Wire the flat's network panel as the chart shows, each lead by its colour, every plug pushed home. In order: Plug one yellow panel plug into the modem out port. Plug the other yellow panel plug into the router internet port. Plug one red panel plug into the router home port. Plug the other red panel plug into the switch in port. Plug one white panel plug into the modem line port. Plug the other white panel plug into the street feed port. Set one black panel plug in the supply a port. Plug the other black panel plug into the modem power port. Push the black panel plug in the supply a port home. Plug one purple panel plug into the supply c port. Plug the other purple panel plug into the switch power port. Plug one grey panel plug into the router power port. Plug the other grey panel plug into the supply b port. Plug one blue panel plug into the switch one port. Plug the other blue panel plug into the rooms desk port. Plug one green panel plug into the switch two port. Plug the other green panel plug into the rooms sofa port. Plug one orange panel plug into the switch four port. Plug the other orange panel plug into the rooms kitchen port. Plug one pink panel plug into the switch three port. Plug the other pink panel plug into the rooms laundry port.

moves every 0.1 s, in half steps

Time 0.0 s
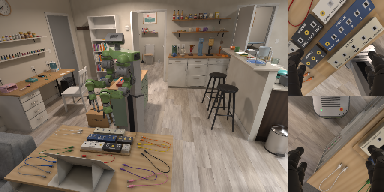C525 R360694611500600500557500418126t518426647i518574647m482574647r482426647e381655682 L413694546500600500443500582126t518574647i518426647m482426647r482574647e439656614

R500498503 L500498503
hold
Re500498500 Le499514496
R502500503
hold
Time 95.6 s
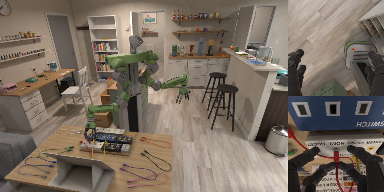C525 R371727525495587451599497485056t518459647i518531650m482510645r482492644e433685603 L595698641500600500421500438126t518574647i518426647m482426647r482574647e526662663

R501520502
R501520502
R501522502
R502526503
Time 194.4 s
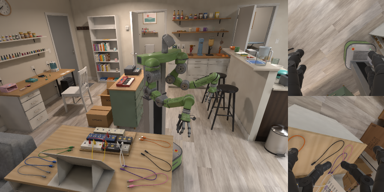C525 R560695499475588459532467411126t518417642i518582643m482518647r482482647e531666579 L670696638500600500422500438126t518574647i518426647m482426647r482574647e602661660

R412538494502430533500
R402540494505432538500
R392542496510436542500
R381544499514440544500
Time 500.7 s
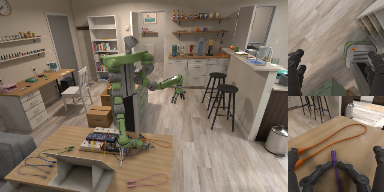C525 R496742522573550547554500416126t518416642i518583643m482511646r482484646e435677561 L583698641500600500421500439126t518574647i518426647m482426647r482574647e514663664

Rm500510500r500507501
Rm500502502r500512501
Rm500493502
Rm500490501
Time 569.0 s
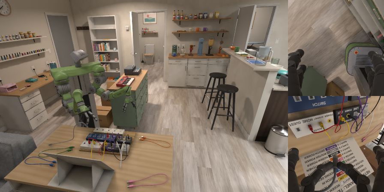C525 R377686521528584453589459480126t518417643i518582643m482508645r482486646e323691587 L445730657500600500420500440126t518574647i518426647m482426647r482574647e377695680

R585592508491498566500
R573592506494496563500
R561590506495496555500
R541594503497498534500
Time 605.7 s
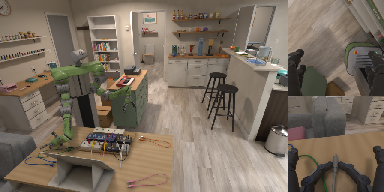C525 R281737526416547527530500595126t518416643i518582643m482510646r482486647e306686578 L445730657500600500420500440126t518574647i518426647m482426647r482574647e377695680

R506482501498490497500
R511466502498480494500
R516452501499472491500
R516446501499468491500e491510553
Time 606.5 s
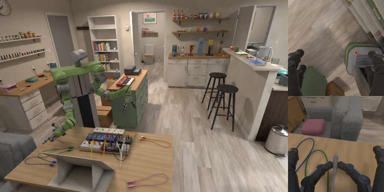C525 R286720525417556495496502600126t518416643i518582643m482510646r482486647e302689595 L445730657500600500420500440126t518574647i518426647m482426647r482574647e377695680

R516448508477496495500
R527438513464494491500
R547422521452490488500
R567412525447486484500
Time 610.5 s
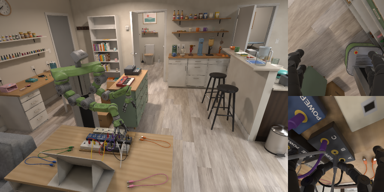C525 R441728538530590469563506577126t518416643i518582643m482510646r482486647e353674592 L445730657500600500420500440126t518574647i518426647m482426647r482574647e377695681

hold
hold
R496496501
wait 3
R494502499499500498500
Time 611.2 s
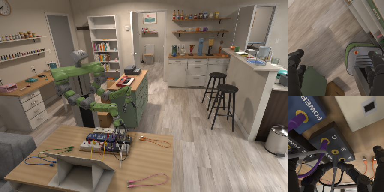C525 R440728538530590469563506577126t518416643i518582643m482510646r482486647e352674592 L445730657500600500420500440126t518574647i518426647m482426647r482574647e377695681

R493504497498500497500
R493506497498500497500
R496506498
R497506500
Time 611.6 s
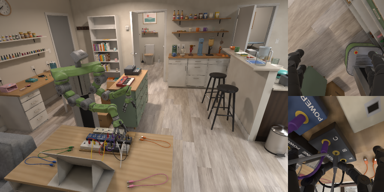C525 R440729537531589468563506577126t518416643i518582643m482510646r482486647e351676592 L445730657500600500420500440126t518574647i518426647m482426647r482574647e377695681

R498506501
R498504501
hold
hold
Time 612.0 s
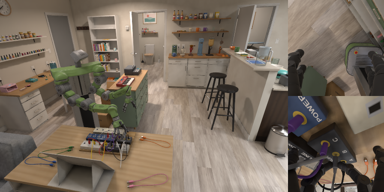C525 R440730537531589468563506577126t518416643i518582643m482510646r482486647e351676592 L445730657500600500420500440126t518574647i518426647m482426647r482574647e377695680

R496500501
hold
hold
hold
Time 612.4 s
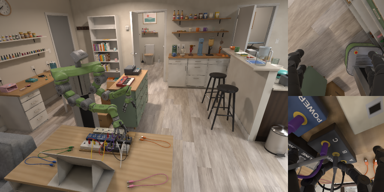C525 R440730537531589468563506577126t518416643i518582643m482510646r482486647e351677592 L445730657500600500420500440126t518574647i518426647m482426647r482574647e377695680

R497502500503500498500
R497504500504500495500
R496506501505500494500
R497508502507500495500
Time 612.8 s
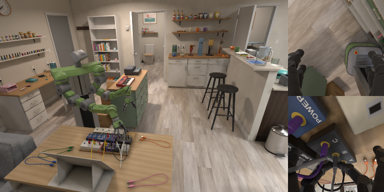C525 R440731537534589470563502577126t518416643i518582643m482510645r482486647e350678592 L445730657500600500420500440126t518574647i518426647m482426647r482574647e377695680

R498508501
R498508501
R498506501
hold
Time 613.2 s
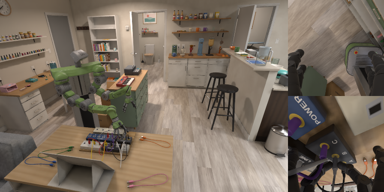C525 R440732537534589471563500577126t518416643i518582643m482509645r482486647e350678591 L445730657500600500420500440126t518574647i518426647m482426647r482574647e377695680

hold
hold
Rm500514500r500492500
Rm500513498r500487500
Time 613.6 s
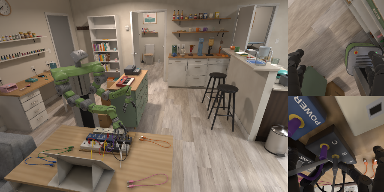C525 R440732537534590472563500577126t518416643i518582643m482514645r482483647e350678591 L445730657500600500420500440126t518574647i518426647m482426647r482574647e377695680

Rm500513497r500484499
Rm500506501r500496500
Rm500500503r500504500
Rt500501500r500507501
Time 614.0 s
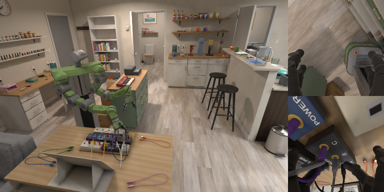C525 R440732537534590472563500577126t518416643i518582643m482522646r482476647e350678591 L445730657500600500420500440126t518574647i518426647m482426647r482574647e377695681

Rm500497501r500505500
Rt500501500
hold
Rr500501500
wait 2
R496492501498500497500
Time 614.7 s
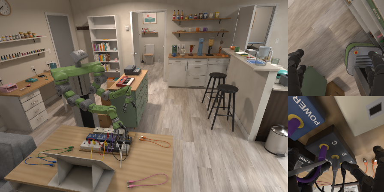C525 R440732537534590472563500577126t518417643i518582643m482520646r482480647e350678591 L445730657500600500420500440126t518574647i518426647m482426647r482574647e377695681

R494486499497500495500
R496482498495500493500
R496482498495500493500
R496488498497500495500
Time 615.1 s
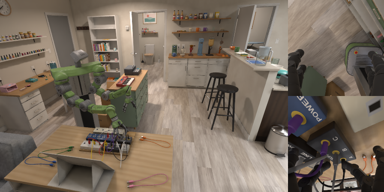C525 R440729537538587469563500577126t518417643i518582643m482520646r482480647e348680592 L445730657500600500420500440126t518574647i518426647m482426647r482574647e377695681

R496490498498500497500
hold
hold
hold
Rm500488501r500512500
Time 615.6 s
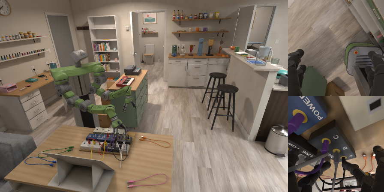C525 R440728537539587468563500577126t518417643i518582643m482520646r482481647e347681593 L445730657500600500420500440126t518574647i518426647m482426647r482574647e377695680

hold
Rm500490500
hold
Rm500493498r500506499
Rt500499500m500491497r500508498
Rm500489496r500511496
Rm500487495r500512495
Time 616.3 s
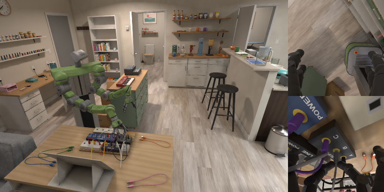C525 R440728537539586468563500577126t518416643i518582643m482509647r482490648e347681593 L445730657500600500420500440126t518574647i518426647m482426647r482574647e377695680

Rm500487494r500513493
Rm500486493r500514492
hold
hold
Rm500490494r500510494
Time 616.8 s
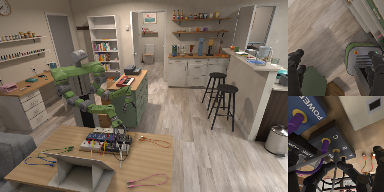C525 R440728537539587468563500577126t518416643i518582643m482509647r482490647e347681593 L445730657500600500420500440126t518574647i518426647m482426647r482574647e377695680

Rm500487492r500516491
hold
Rr500515492
Rr500514492
Rm500486493
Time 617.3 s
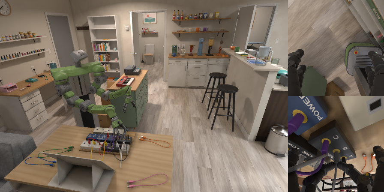C525 R440728537539587468563500577126t518416643i518582643m482509645r482491645e347681593 L445730657500600500420500440126t518574647i518426647m482426647r482574647e377695681

hold
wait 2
R498500501
R498504501
R498508501
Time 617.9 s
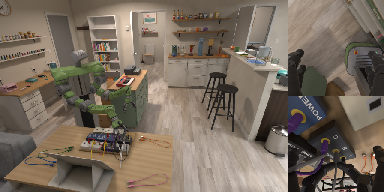C525 R440729537539586468563500577126t518416643i518582643m482509645r482491645e347681593 L445730657500600500420500440126t518574647i518426647m482426647r482574647e377695681

R496512501
R496516501
R496518501
R496518501
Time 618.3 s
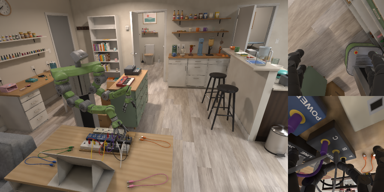C525 R440729537540586468563500577126t518416643i518582643m482509645r482491644e347681593 L445730657500600500420500440126t518574647i518426647m482426647r482574647e377695680

hold
hold
hold
R496514501
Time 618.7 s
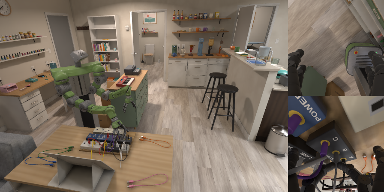C525 R440730537540586468563500577126t518416643i518582643m482509645r482491644e347682593 L445730657500600500420500440126t518574647i518426647m482426647r482574647e377695680

R496518501
R494520502
R494522502
hold
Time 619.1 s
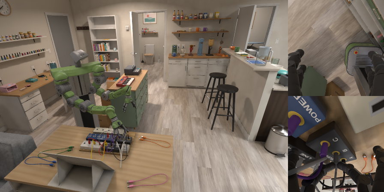C525 R440730537540586467563500577126t518416643i518582643m482509644r482491644e347682593 L445730657500600500420500440126t518574647i518426647m482426647r482574647e377695680

hold
R496526501
R496528501
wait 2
R494522502
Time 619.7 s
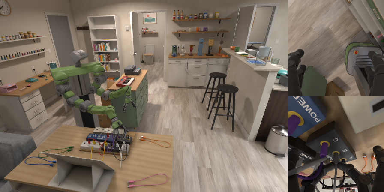C525 R440731537541585467563500577126t518416643i518582643m482509644r482491643e347682593 L445730657500600500420500440126t518574647i518426647m482426647r482574647e377695680

R494516502
R496510501
R496506501
R496504501
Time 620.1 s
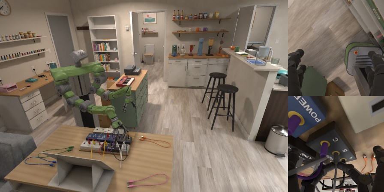C525 R440730537540586468563500577126t518416643i518582643m482509644r482491644e347682593 L445730657500600500420500440126t518574647i518426647m482426647r482574647e377695680

hold
hold
Rm500514499r500486499
Rm500512497r500488497
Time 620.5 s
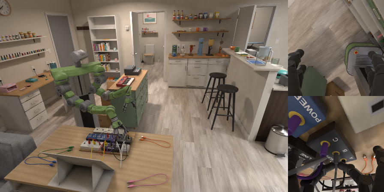C525 R440731537539586468563500577126t518416643i518582643m482513643r482487642e347682593 L445730657500600500420500440126t518574647i518426647m482426647r482574647e377695680

Rm500512497r500488497
Rm500508501r500493501
Rm500501504r500499504
Rm500497505r500503505
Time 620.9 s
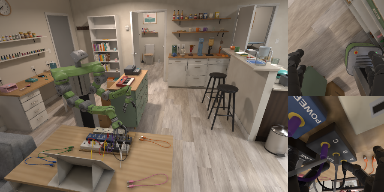C525 R440731537539587468563500577126t518416643i518582643m482522645r482478644e347682593 L445730657500600500420500440126t518574647i518426647m482426647r482574647e377695680

hold
Rt500501500m500496501
Rr500502501
hold
hold
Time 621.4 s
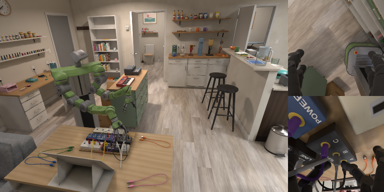C525 R440731537539587468563500577126t518418643i518582643m482518646r482481647e347682593 L445730657500600500420500440126t518574647i518426647m482426647r482574647e377695680

hold
R490484507
R482466513t500499500
R472444523
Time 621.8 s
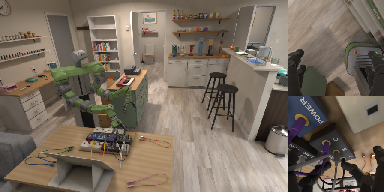C525 R438727538539587468563500577126t518417643i518582643m482518646r482482647e346682594 L445730657500600500420500440126t518574647i518426647m482426647r482574647e377695681

R465428527
R459414532
R457410533
R461418531
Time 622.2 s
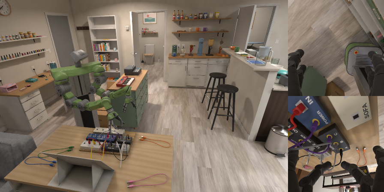C525 R430710545539586468563500578126t518417643i518582643m482518646r482482647e341682597 L445730657500600500420500440126t518574647i518426647m482426647r482574647e377695680

R467432523
R480460514
hold
hold
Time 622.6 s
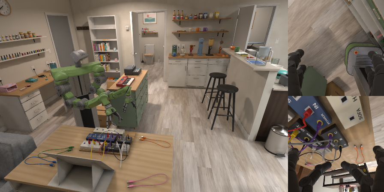C525 R427703547539586468563500577126t518417643i518582643m482518646r482482647e339679599 L445730657500600500420500440126t518574647i518426647m482426647r482574647e377695680

hold
hold
R496478501
R493458500
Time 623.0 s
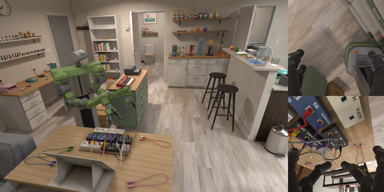C525 R427700547539586468563500577126t518417643i518582643m482518646r482482647e339678599 L445730657500600500420500440126t518574647i518426647m482426647r482574647e377695680

R485432496
R475420493499502498500e505468489 Le502498499
R466408490502514489500e494470492
R457412489508530480500e480480497
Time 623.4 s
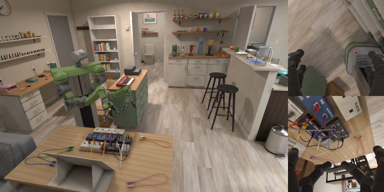C525 R422684545541585466568496573126t518417643i518582643m482518646r482482647e339673597 L445730657500600500420500440126t518574647i518426647m482426647r482574647e377695681

R453424487513544466500e470494502
R451438486516554457500
R447450484517556451500
R443452482516554447500
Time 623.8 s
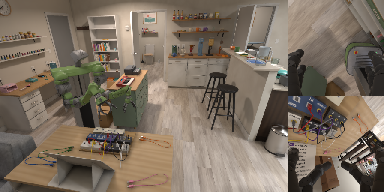C525 R413672542552574458584465542126t518417643i518582643m482518646r482482647e331674598 L445730657500600500420500440126t518574647i518426647m482426647r482574647e377695681

R435458475519550444500
R427464471520546442500
R416472465521544440500
R408480460525540438500
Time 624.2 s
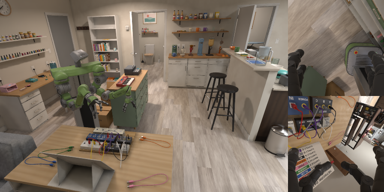C525 R398664535564557449569428508126t518417643i518582643m482518646r482482647e318683601 L445730657500600500420500440126t518574647i518426647m482426647r482574647e377695680

R396490454529534437500
R388500450531530436500
R381512447533526440500
R378524447535520443500
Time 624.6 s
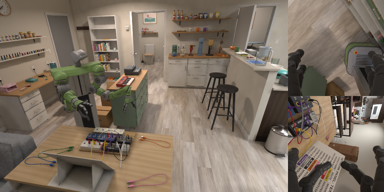C525 R375665525575538446531408477126t518417643i518583643m482518646r482482647e301693605 L445730657500600500420500440126t518574647i518426647m482426647r482574647e377695680

R378534447537514449500
R380540446541512454500
R384548445544508459500
R387554445545506463500
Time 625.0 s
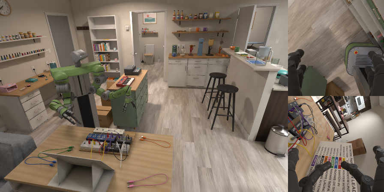C525 R351673513582529450499414449126t518417643i518582643m482518646r482482647e290698608 L445730657500600500420500440126t518574647i518426647m482426647r482574647e377695680

R390560446547504466500
R391564448549504469500
R394568448552504473500
R400572449555504478500
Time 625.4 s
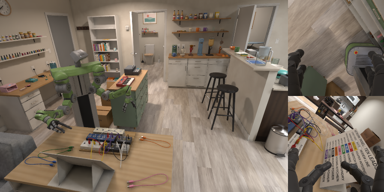C525 R329687502586528458482440422126t518417643i518582643m482518646r482482647e284697601 L445730657500600500420500440126t518574647i518426647m482426647r482574647e377695680

R404576448559504482500
R410582449561506486500
R412588450563508489500
R419592452564510493500
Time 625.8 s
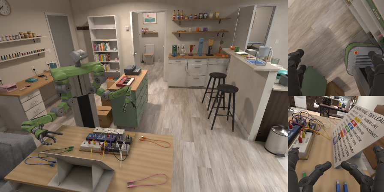C525 R311705492588535469474482405126t518417643i518582643m482518646r482482647e277693587 L445730657500600500420500440126t518574647i518426647m482426647r482574647e377695680

R429590460549508497500
R441586469528506502500
R456578480511504502500
R469564488502502503500
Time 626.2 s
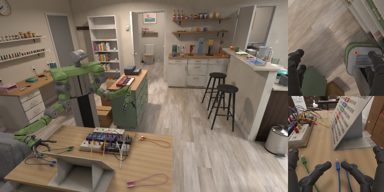C525 R300722485588539474471500404126t518417643i518582643m482518646r482482647e270690575 L445730657500600500420500440126t518574647i518426647m482426647r482574647e377695680

R484550494
R493536497
R498520501
hold
